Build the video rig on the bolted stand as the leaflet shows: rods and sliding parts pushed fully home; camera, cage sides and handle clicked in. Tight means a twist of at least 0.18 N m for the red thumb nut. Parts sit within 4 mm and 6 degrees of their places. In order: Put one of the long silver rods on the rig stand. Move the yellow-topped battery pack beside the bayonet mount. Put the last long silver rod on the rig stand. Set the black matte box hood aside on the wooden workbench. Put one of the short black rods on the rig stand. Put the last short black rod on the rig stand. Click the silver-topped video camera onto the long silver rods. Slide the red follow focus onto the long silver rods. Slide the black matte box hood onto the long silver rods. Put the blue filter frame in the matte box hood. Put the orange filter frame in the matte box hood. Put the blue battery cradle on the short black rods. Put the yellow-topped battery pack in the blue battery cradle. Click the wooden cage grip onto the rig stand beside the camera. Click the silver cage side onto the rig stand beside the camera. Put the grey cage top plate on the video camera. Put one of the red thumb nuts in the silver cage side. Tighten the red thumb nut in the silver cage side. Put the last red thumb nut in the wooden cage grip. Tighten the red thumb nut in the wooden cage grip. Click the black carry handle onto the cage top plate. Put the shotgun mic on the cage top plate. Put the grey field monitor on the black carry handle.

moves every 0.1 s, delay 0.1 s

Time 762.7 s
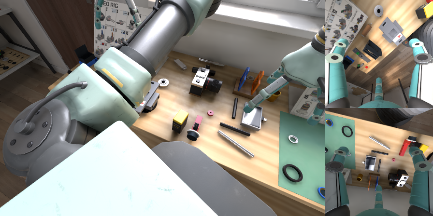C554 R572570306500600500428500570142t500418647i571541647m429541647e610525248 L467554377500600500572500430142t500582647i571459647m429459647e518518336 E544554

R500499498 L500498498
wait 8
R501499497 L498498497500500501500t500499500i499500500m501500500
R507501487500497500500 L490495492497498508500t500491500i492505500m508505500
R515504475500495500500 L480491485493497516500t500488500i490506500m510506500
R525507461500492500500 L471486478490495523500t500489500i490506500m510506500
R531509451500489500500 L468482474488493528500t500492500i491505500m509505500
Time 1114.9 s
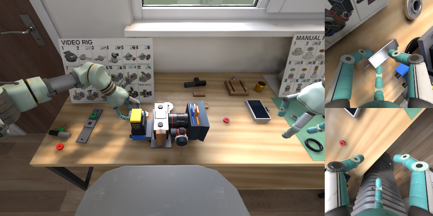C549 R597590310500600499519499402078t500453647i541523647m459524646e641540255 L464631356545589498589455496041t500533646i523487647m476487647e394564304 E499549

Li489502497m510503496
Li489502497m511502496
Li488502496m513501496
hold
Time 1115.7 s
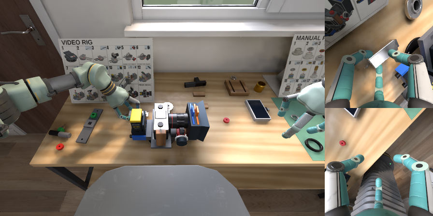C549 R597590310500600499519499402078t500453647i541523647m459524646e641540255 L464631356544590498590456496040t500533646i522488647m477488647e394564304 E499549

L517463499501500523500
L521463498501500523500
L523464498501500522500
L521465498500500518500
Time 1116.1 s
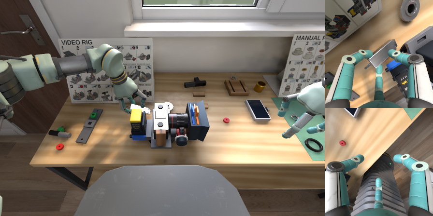C549 R597590310500600499519499402078t500453647i541523647m459524646e640540255 L469619356519598499598481496040t500533646i522488647m477488647e404549312 E499549

L517467499500500514500
L510477498500500508500
hold
hold
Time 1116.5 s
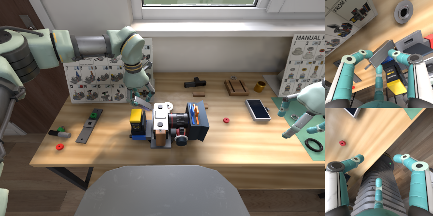C549 R597590310500600499519499402078t500453647i541523647m459524646e640540255 L475608356500600500600500496040t500533646i522488647m477487647e417537316 E499549

L499498499
hold
hold
hold
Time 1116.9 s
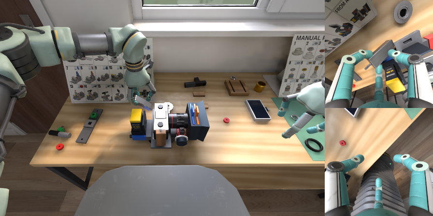C549 R597590310500600499519499402078t500453647i541523647m459524646e640540255 L475607356500600499600500496040t500533646i522488647m477487647e418536316 E499549

hold
hold
Lt500494503i498499499m503501499
Li497499498
Lt500494502m505501498
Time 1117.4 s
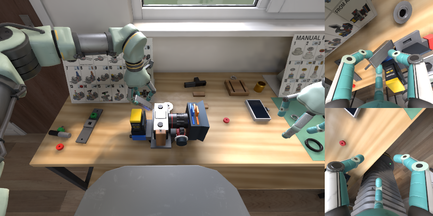C549 R597590310500600499519499402078t500453647i541523647m459524646e640540255 L475607356500600500600500496040t500532647i523488647m477487647e418536316 E499549

Lt500492501i494500497m507501497
Lt500490500i492501497m508501497
Lt500489499i490502497m509500497
Lt500487497i489502498m510500497
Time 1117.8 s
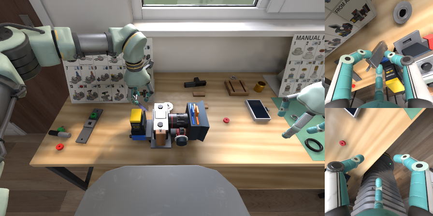C549 R597590310500600499519499402078t500453647i541523647m459524646e640540255 L475607356500600499600500496033t500522650i523487646m478488646e418536316 E499549

hold
hold
hold
hold
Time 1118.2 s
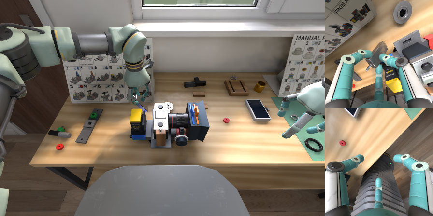C549 R597590310500600499519499402078t500453647i541523647m459524646e640540255 L475607356500600499600500496025t500509647i523487647m478488646e418536316 E499549

Lt500499500i494503499m504502501
Li491504498m506503501
Li490505497
Li488504496m511503498
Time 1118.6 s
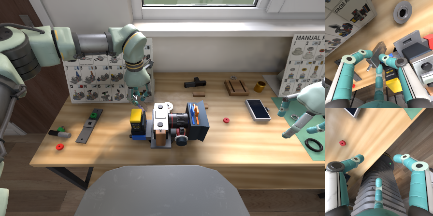C549 R597590310500600499519499402078t500453647i541523647m459524646e640540255 L475607356500600499600500496024t500508647i523488648m476488648e418536316 E499549

Li487502495m513502496
Li487500495m513499496
hold
hold
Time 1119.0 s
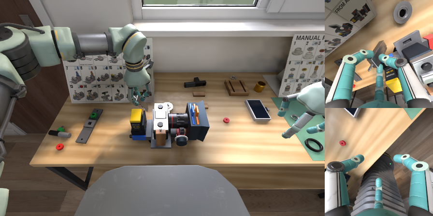C549 R597590310500600499519499402078t500453647i541523647m459524646e640540255 L475607356500600499600500496022t500508647i521490647m476488649e418536316 E499549

hold
L491497494
L482495488
L470492481
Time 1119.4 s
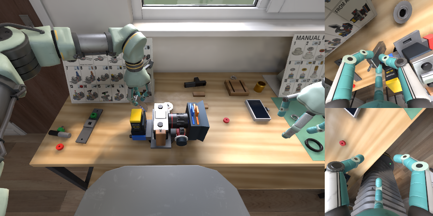C549 R597590310500600499519499402078t500453647i541523647m459524646e640540255 L474607355500600499600500496023t500508647i521490647m476486649e415536315 E499549

L462491476
L458490474
L458489474
L464490477
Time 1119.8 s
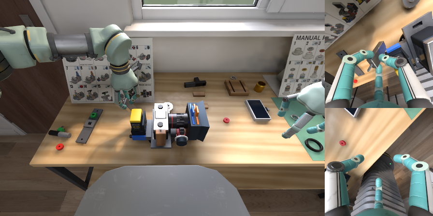C549 R597590310500600499519499402078t500453647i541523647m459524646e640540255 L463605348500600500600500496023t500508647i521490647m476486649e405534311 E499549

L471492481
L482495488
hold
hold
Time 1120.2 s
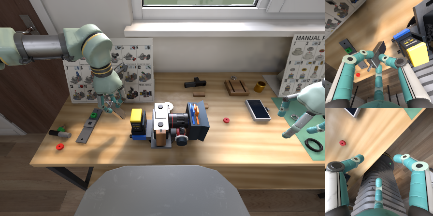C549 R597590310500600499519499402078t500453647i541523647m459524646e641540256 L453602342500600500600500496023t500508647i521490647m476486649e394532304 E499549

hold
B501500500
B507500500
B519500500
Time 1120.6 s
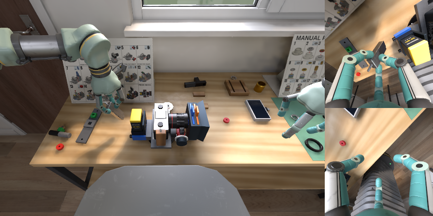C549 R597590310500600499519499402078t500453647i541523647m459524646e640540256 L452602342500600499600500496023t500508647i521490647m476486649e394532304 E499549

B532500500
B540500500
B543500500
B539500500
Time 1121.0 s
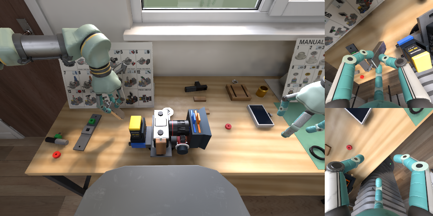C549 R597590311500600499519499402078t500453647i541523647m459524646e640540257 L452602343500600500600500496023t500508647i521490647m476486649e394532306 E499549

B529500500
B515500500
hold
hold
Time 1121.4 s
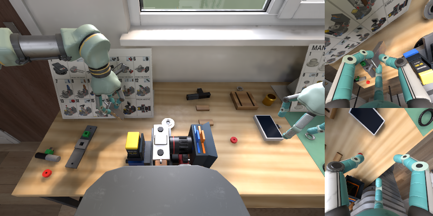C550 R597590308500600499519499402078t500453647i541523647m459524646e641540252 L452603340500600499600500496023t500508647i521490647m476486649e393531301 E499549

hold
hold
hold
hold
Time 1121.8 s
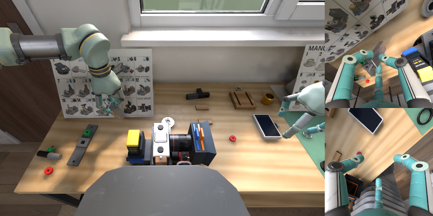C549 R597590310500600500519500402078t500453647i541523647m459524646e641540256 L452602342500600500600500496023t500508647i521490647m476486649e394532305 E499549

hold
hold
hold
hold
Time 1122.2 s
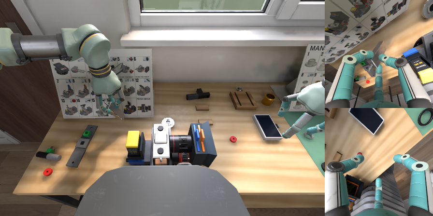C549 R597590310500600499519499402078t500453647i541523647m459524646e641540255 L452602341500600499600500496023t500508647i521490647m476486649e394532304 E499549

hold
L511497497497488500500
L523495494493475500500
L536492491489461501500
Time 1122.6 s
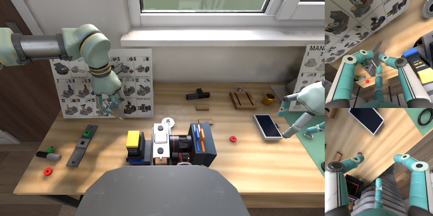C549 R597590310500600499519499402078t500453647i541523647m459524646e641540256 L453602341500600499600500499023t500508647i521490647m476486650e394532304 E499549

L542491489487455502500
L545491489486452504500
L544491489486453506500
L540492489486456507500
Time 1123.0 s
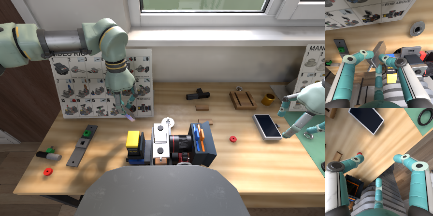C549 R597590310500600499519499402078t500453647i541523647m459524646e640540256 L467599338502599485588506547023t500508647i521490647m476486650e405533311 E499549

L536492490488461507500
L531493492489467507500
L526494493491472507500
L523495493492475507500
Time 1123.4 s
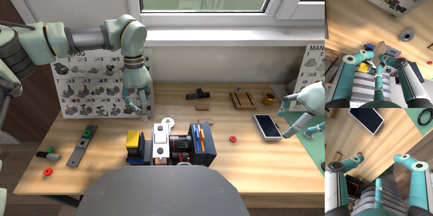C549 R597590310500600499519499402078t500453647i541523647m459524646e640540255 L480597335504596471554522581023t500508647i521490647m476486650e417536316 E499549

L522495494492477507500
L521495494492478507500
L521495494492478507500
L520496494493479508500
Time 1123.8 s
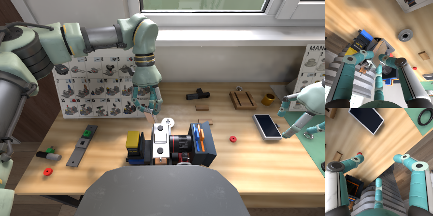C549 R597590310500600499519499402078t500453647i541523647m459524646e640540256 L489596332506592462526535590023t500508647i521490647m476486650e425537318 E499549

L519497494493480508500
L514506495494485506500
L508514497496490504500
L503515498
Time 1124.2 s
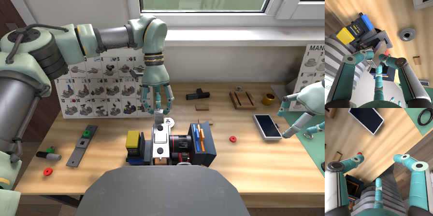C549 R597590310500600499519499402078t500453647i541523647m459524646e640540256 L496595331507590456501544590023t500508647i521490647m476486649e431539320 E499549

hold
hold
hold
hold
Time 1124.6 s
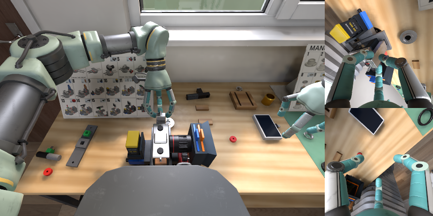C549 R597590310500600499519499402078t500453647i541523647m459524646e640540256 L497599330507589455496546589023t500508647i521490647m476486650e432542320 E499549

L498502497500496499500
L497506496500492499500
L496508496500492499500
L497508497
